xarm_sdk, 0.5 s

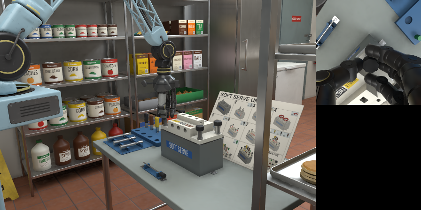R 666 -77 200, 0 0 -100, 87 49 0, 24, tips 0 -20 175, 30 2 172, 0 27 178, -30 4 173. Base. Camera -203 -892 527, 69 68 -23, 70 -72 -3
arm.set_servo_cartesian([666.4, -77.0, 200.3, 179.8, 0.0, 119.2])
arm.set_gripper_position(136)
arm.move_thumb(0.0, -20.4, 175.0)
arm.move_index(30.3, 2.5, 172.1)
arm.move_middle(0.0, 27.3, 177.9)
arm.move_ring(-30.3, 3.5, 172.5)
base.move(0.0, 0.0, 0.0)

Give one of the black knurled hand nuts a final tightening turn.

arm.set_servo_cartesian([671.9, -73.6, 201.0, 179.6, -0.1, 62.2])
arm.set_gripper_position(55)
arm.move_thumb(0.0, 5.5, 162.8)
arm.move_index(30.3, 2.5, 173.1)
arm.move_middle(0.0, 7.6, 171.8)
arm.move_ring(-30.3, 3.4, 172.6)
